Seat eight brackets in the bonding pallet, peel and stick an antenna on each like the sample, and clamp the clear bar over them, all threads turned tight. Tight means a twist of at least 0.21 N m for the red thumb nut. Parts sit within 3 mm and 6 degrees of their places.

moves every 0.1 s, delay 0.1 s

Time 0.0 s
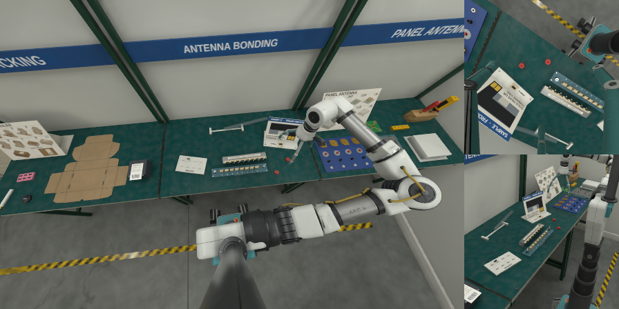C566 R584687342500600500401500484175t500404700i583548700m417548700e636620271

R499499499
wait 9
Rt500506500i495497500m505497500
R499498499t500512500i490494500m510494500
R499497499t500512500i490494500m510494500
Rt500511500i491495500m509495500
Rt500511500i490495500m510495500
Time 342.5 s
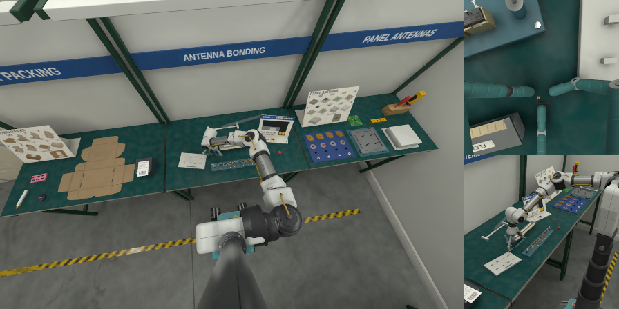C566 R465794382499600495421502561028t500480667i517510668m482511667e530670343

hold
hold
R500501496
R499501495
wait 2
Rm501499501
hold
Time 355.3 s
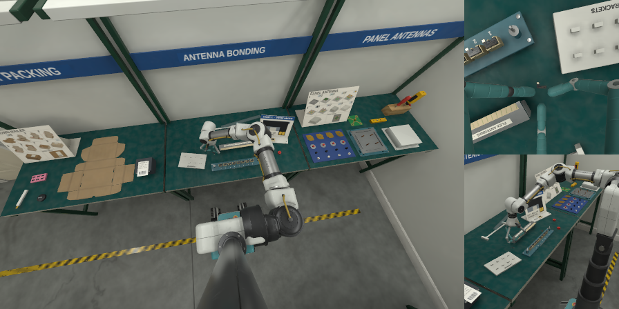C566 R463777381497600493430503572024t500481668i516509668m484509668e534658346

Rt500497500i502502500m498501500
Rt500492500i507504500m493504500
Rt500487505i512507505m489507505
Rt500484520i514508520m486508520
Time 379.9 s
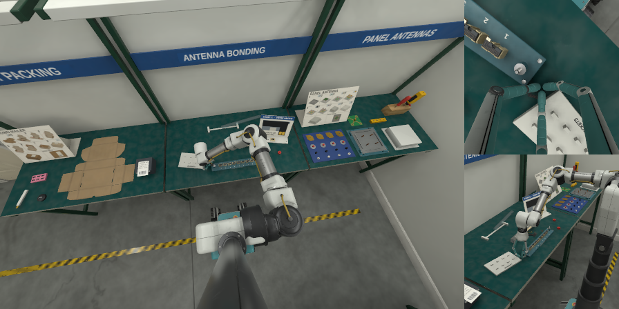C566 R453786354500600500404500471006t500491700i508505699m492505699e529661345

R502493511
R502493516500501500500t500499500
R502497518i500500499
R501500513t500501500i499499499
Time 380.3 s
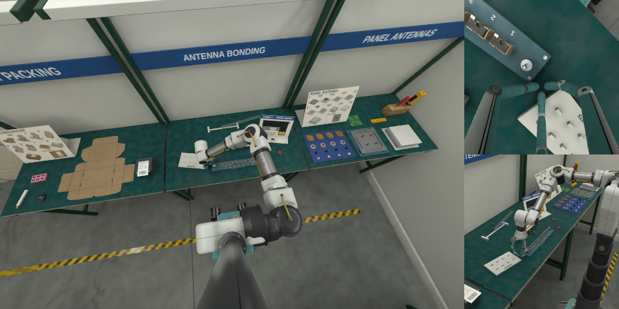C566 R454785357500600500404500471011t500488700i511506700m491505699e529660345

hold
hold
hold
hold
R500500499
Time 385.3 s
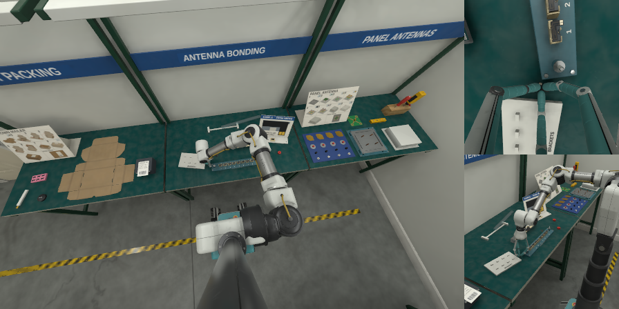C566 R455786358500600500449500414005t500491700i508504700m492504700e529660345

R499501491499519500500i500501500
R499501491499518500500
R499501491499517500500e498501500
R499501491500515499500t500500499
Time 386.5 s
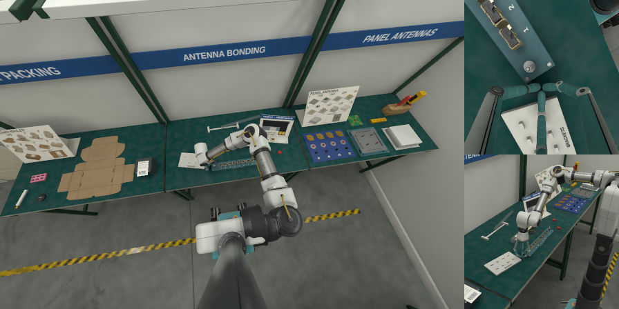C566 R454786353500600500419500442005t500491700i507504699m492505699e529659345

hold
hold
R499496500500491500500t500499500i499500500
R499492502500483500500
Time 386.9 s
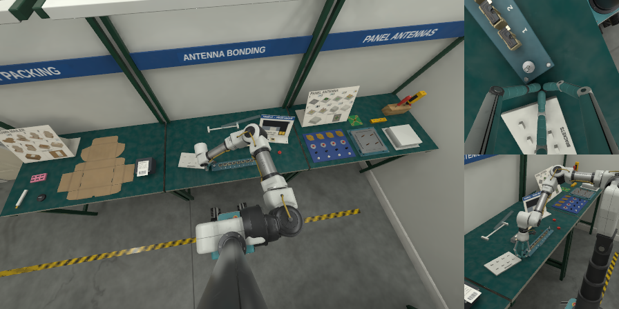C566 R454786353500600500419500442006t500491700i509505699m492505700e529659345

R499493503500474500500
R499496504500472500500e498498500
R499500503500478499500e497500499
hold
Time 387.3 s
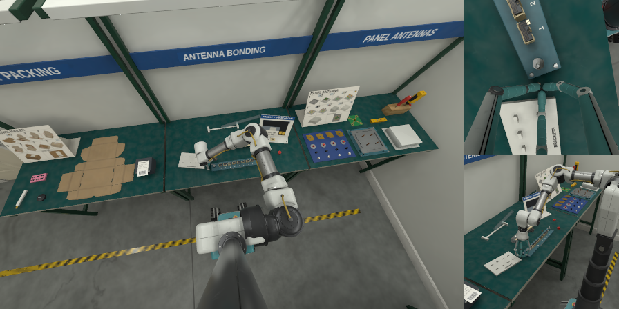C566 R454784354500600500436500423006t500490700i508505699m492505700e529658345

Rt500501500
R500499499500498500500
R500499499
hold
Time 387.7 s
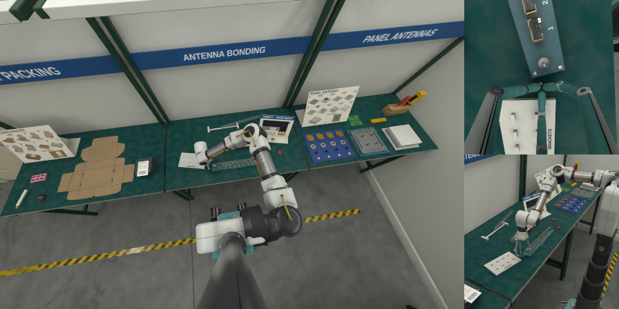C566 R454785354500600500442500419006t500491700i508505699m492505700e529658345

R499499499
hold
R499501499
R499502499
R500503499
R500503498500501500500
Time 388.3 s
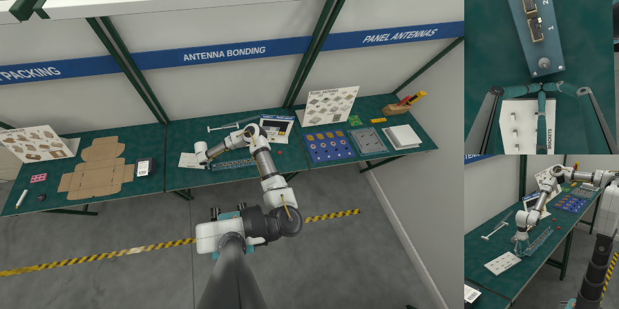C566 R454785354500600500442500419006t500491700i508505699m492505700e529659345

R500502497500505500500
R501501495500511500500
R501501493500514500500
R501501492500516500500
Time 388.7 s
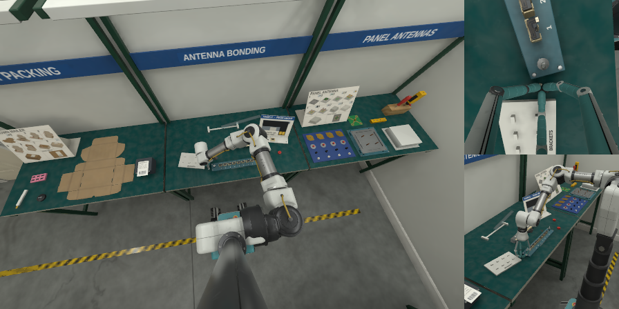C566 R454786354500600500439500421006t500491700i508505699m492505700e529659345

R501501492500516500500e500500500
R501501492500516500500
R501500492500515500500t500499500
R501500492500513500500
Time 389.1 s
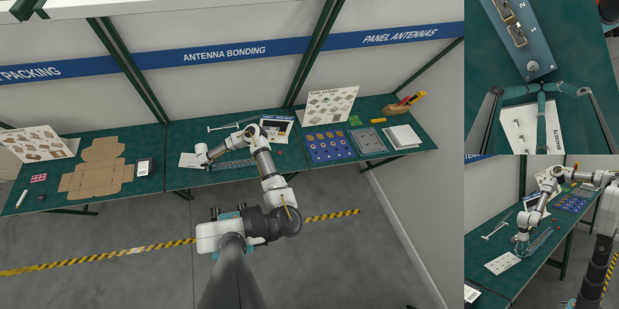C566 R455786352500600500426500433005t500491699i508505699m492504699e529659345

R501500492500512500500
R500500492500511499500
R500500492500509499500
R499500492500507500500
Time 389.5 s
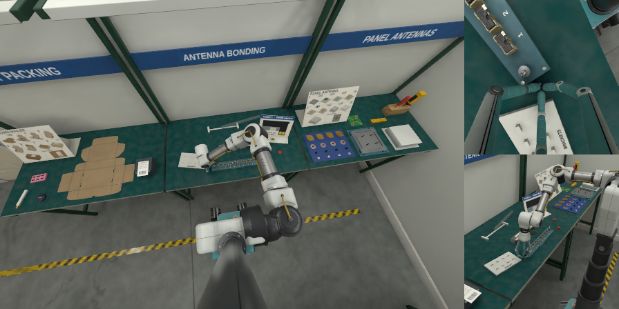C566 R455786350500600500417500444006t500490699i508505699m492504699e530659345

R499500494500505500500
hold
hold
Rt500501500
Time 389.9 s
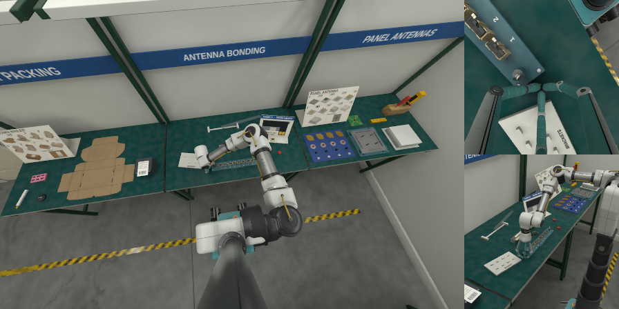C566 R455786349500600500414500449006t500490699i508505699m492504699e530659345

hold
Rm501501500
hold
hold
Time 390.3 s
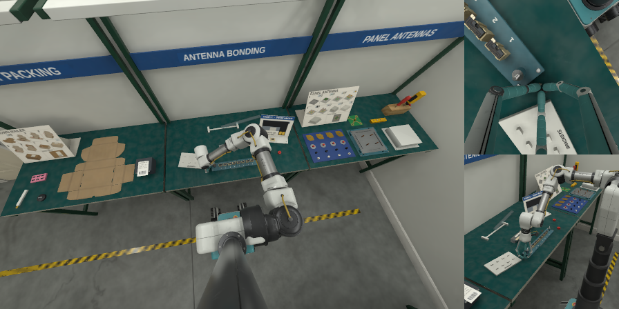C566 R455786348500600500414500449005t500491699i508505699m492504699e530660345

R500500496500501500500
R500500494500502500500i501500500
R500500493
R499500492500502500500
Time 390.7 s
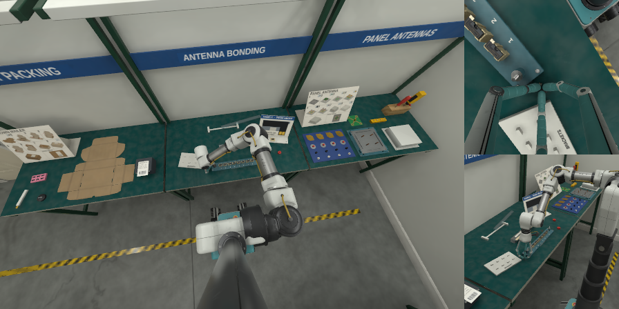C566 R455786348500600500413500450005t500491699i508505699m492505699e530660345

R499500492t500499500
R499500492
R499500492
R500500492m500501500
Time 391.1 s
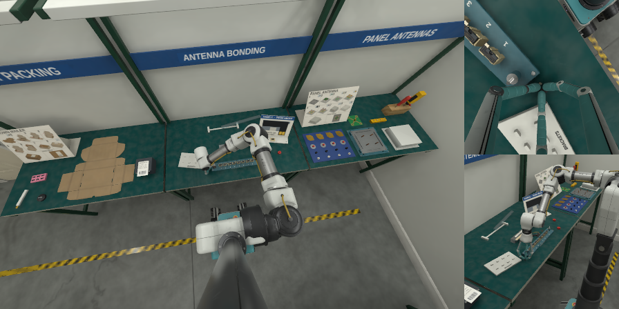C566 R455786346500600500412500452006t500491699i508505699m492505699e530660345

R499500492500499500500m500501501
R499500491
R499500491t500500501m499501501
R499501491e496498499
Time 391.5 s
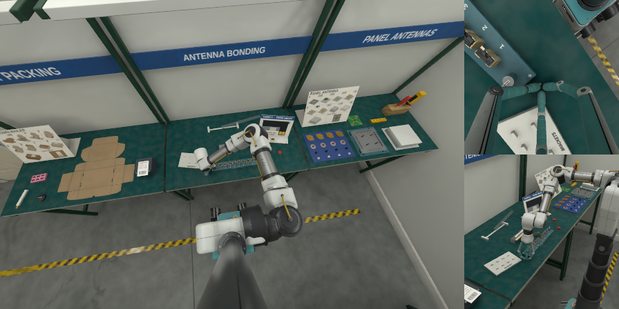C566 R455786344500600500413500451006t500490699i508505699m492504700e530660345

Re496498499
Rt500500499m500502500
hold
R500501498
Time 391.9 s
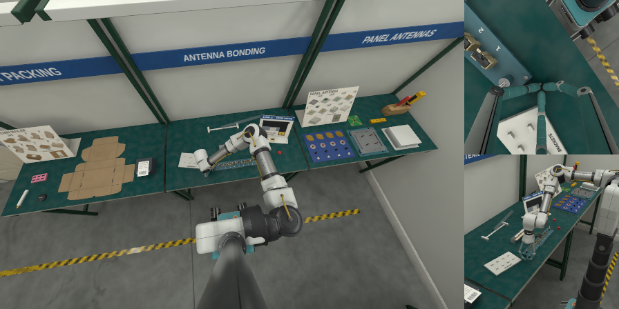C566 R455787342500600500413500451006t500490700i508505699m492504700e529659345

hold
Rt500500501
Rm501502501
hold
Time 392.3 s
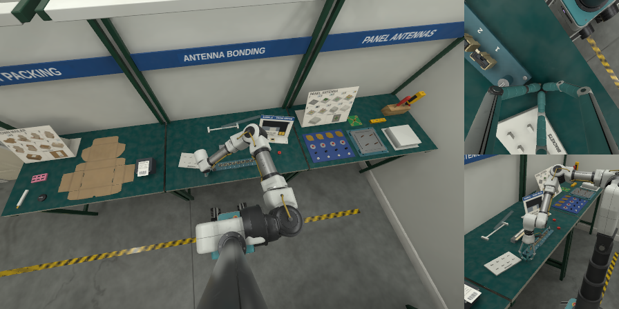C566 R455787342500600500413500451006t500490699i508505699m491505699e529659345

hold
R499501498
R499501495m501501500
R499501493
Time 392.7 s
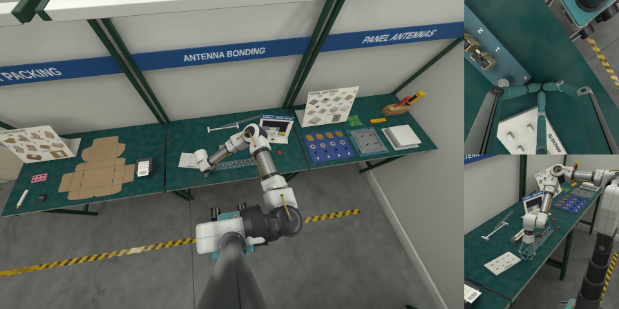C566 R455787342500600500413500451006t500491700i508505699m491505700e529659345

R499501491500501500500
R499501491m501501500
R499501491
R500501491500501500500t500500499
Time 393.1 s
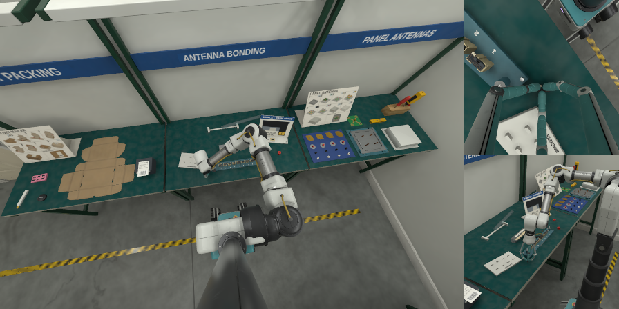C566 R455787340500600501412500452006t500491700i508505699m492506700e529659345

R500501490499502499500
R499501491
R499500491500502500500m501500500
R499500491500502500500
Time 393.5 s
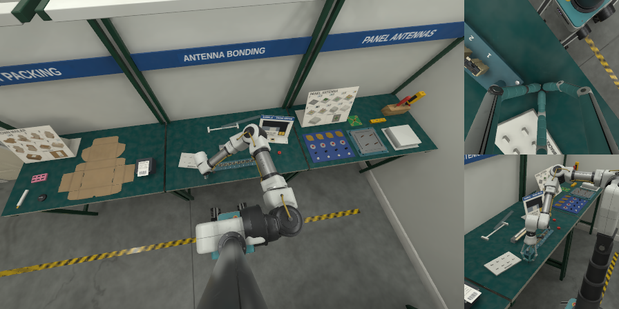C566 R455787338500600500412500453006t500491699i508505699m492505699e529660345

R499500491500503500500t500502500i496498499m504498499
R499500492t500506498i491495496m509495496
Rt500507498i489494496m511494496
Rt500504499i495497498m505497498
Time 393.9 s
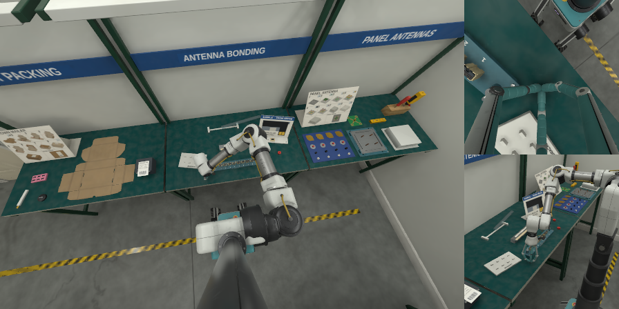C566 R455787335500600500410500456000t500493698i505503698m495503698e528660345

Rt500501500i498499500m502499500
Rm502499499
Ri499500500m501499499
Rt500499500m500500499
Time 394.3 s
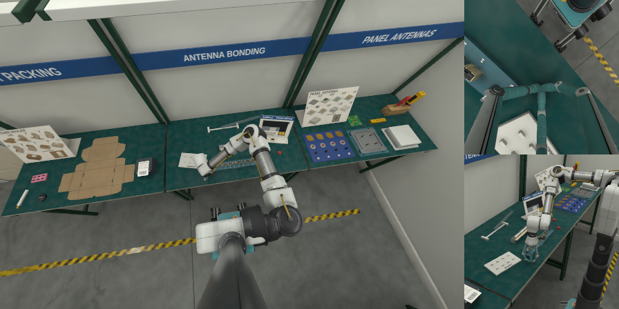C566 R455787335500600500410500456000t500493698i505503698m495503698e528660345

R500498499i500501500m499500500
R500496499i501501500
R499494499
R499492499t500499501i502501501m499501501
R499492499t500495501i504502501m496503501
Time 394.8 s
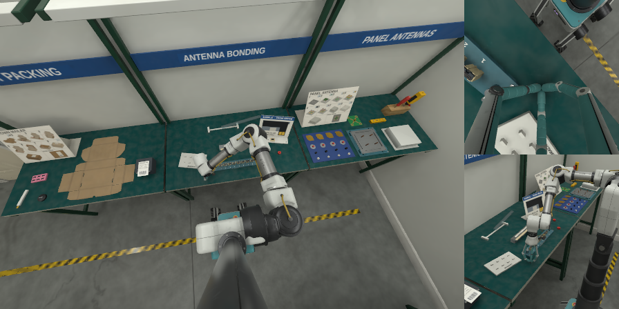C566 R455786335500600500410500456002t500492698i506504698m494503698e529660345

R499492499i505503501m496503501
R499494499
hold
hold
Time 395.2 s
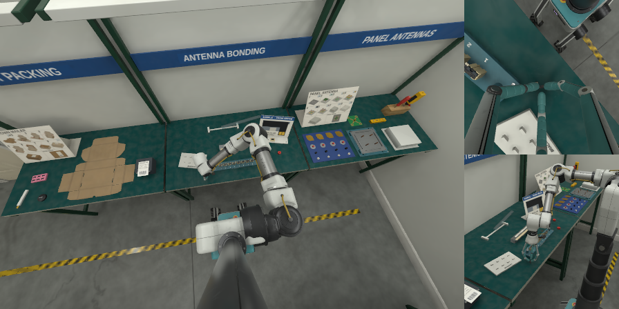C566 R455784335500600500410500456012t500488699i511506700m490506700e529658345

hold
R500499499500498500500i499499500m501499500
R500500500500490500500t500502499i497498499m503498499
R501500501500480500500t500510497i487493495m513493495
R501501501500471500500t500501500i498499499m502499499
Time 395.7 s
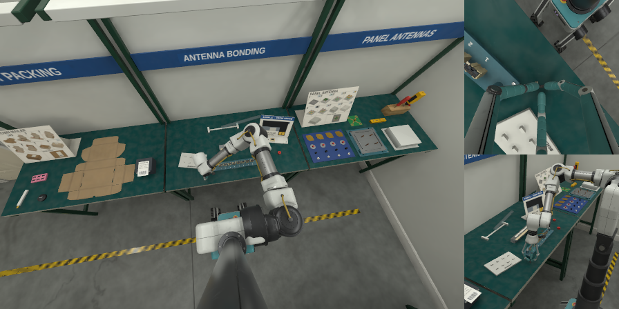C566 R455784335500600500411500454010t500488699i510506700m491505699e529658345

R502501501500468500500t500507497i490494496m510494496e497495500
R502503501501471500500t500498502i502502502m497502502
R501504501501477500500t500503499i496498499m504498499
R500504500500485500500t500501500i498500500m502499500
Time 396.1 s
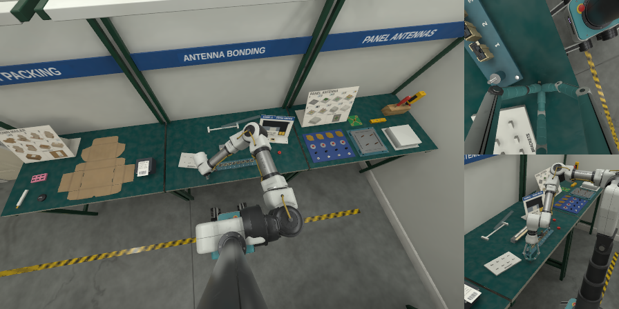C566 R455784336500600500430500429000t500493698i506503698m495502698e529656345

Rt500498501i502501501m497502501
Rm497502501
hold
R500499499
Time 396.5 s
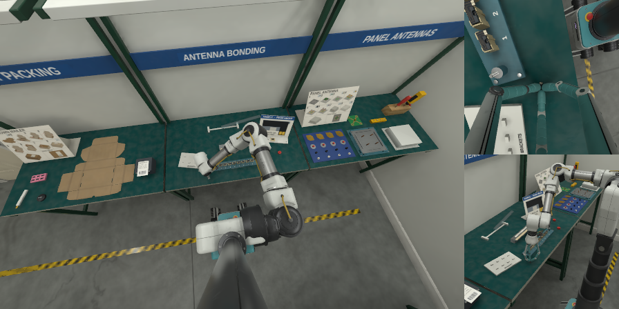C566 R456785336500600500440500420004t500491699i507504699m493504699e528656345

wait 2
R500500499
R500502499
R500503499
R500504499500501500500e503510500
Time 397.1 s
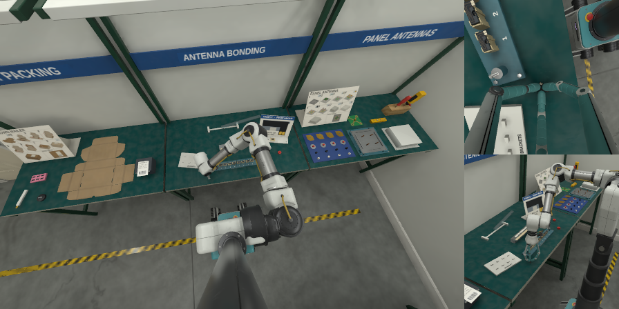C566 R456785336500600500440500420005t500490700i508504699m492504699e528656345

R500503497501505500500e510515501
R501501495501510500500
R501501493500513500500
R502501492500515500500
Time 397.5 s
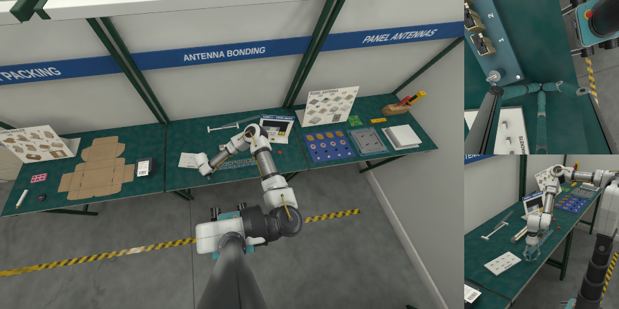C566 R456786335500600500435500424006t500490700i508504699m492505699e530659345

R501501491500515500500i501501500
R502501490500516500500t500501500
R502501490499516499500
R501501489499516499500m504500499
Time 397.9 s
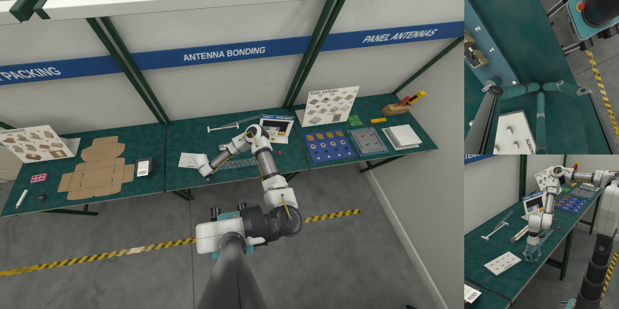C566 R456786334499600501424500435010t500489700i508505699m488505700e532661345

R500501489499515500500t500503499m506500499
R500502488499515500500t500504499m508500499
R500501490500516500500m506500499
R500501491500516500500m502500500
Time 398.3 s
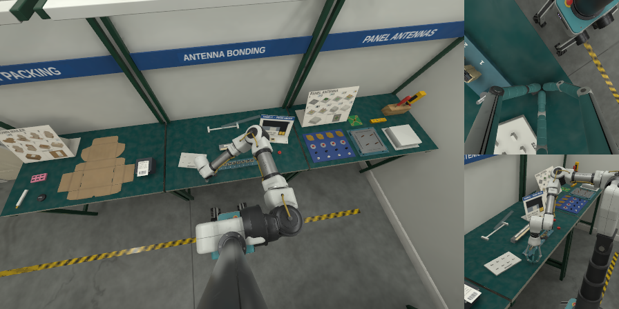C566 R457786331500600500414500449004t500492699i508505699m494505699e532663345

R499500491500516500500m499500500
R499500491500516500500t500499500i500500501m497500501
R498500492500516500500
R498501492500516500500t500499500
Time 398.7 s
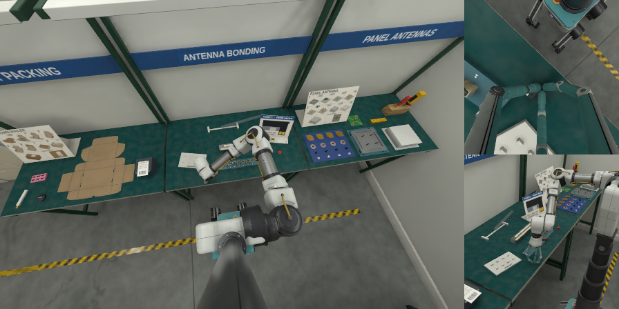C566 R457786329500600500407500464004t500492699i507504699m493504699e533665345

R498501492500516500500t500499500m499501500
R497501491500516500500
R497501491499515500500i502502501m500502500
R497500491499515500500i503502501e499504499
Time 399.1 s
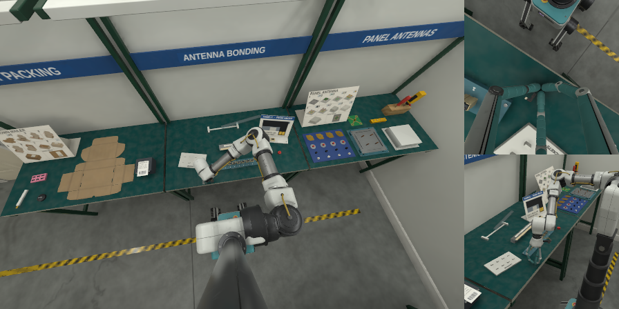C566 R456786327500600501402500481004t500491699i506503699m491504699e533667345

R496500491500515500500i504502501
R496501492500516500500i504502501
R496501492500516500500
R496501492500516500500i503502501
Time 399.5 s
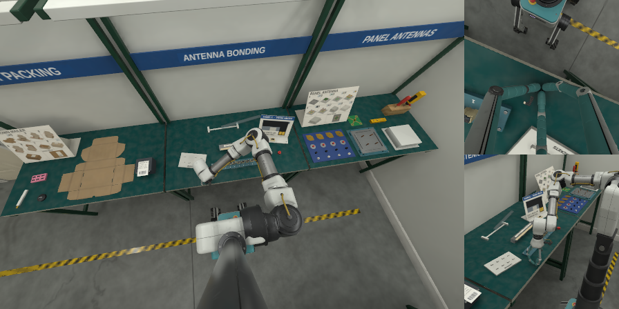C566 R455786325500600500400500497005t500491699i507504699m492505699e533669345

R495500493500516500500
R495500493500516500500m500501501
R494501493500516500500
R494501493500516500500m501501501
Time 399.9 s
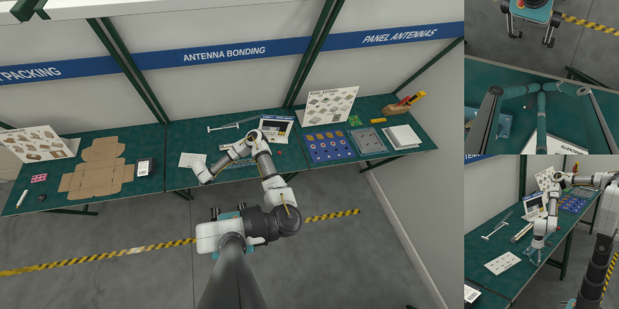C566 R454786323500600500401500514006t500491699i508505699m491505699e533671344

R494501493500515500500i502502501
R495501494500515500500
R496501495
Rm501502500
